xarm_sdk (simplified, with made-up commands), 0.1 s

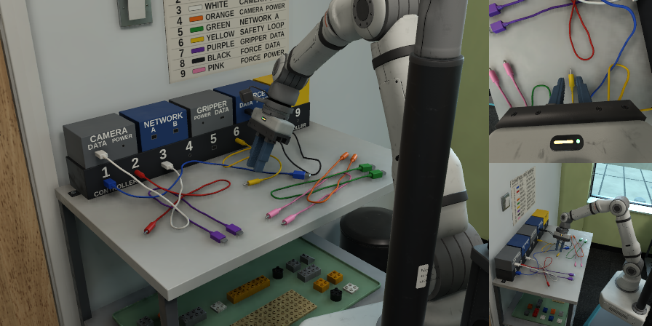R 541 147 51, -8 41 -91, 98 21 0, 22. Camera -541 491 574, 87 -26 -42, -29 -96 -2
arm.set_servo_cartesian([541.0, 146.7, 50.9, 179.8, -24.8, 102.1])
arm.set_gripper_position(168)

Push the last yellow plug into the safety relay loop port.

arm.set_servo_cartesian([541.2, 146.7, 40.6, 179.7, -24.8, 102.1])
